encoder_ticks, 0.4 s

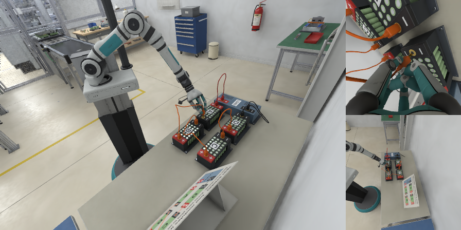R joints -71 51 101 88 -33 -142, 392 549 136, 65 20 -74, -40 91 -10, 13, tips 0 -14 152, -14 5 113, 5 14 149, -6 13 148, 21 7 89. Torso joints 886. Base. Camera 1119 141 805, -74 21 -64, 36 92 -12
1240,2633,3196,3053,1673,433,13,0,-14,152,-14,5,113,5,14,149,-6,13,148,21,7,89,886,0,0,2048

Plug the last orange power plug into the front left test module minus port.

1239,2652,3186,3038,1670,451,0,0,20,129,-19,7,104,-5,-5,137,2,-6,136,20,7,94,886,0,0,2048
